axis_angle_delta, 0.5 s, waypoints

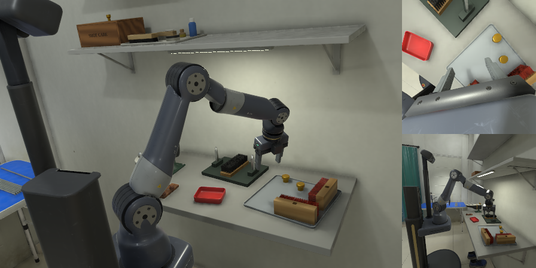R 504 -270 146, 26 19 -95, 69 -72 4, 75. Base. Camera -600 -501 697, 86 37 -35, 36 -93 -11

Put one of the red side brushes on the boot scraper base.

position: -10.5 -12.7 -3.4; rotation: -0.06 0.12 0.99 31.3
base: 0.0 0.0 0.0
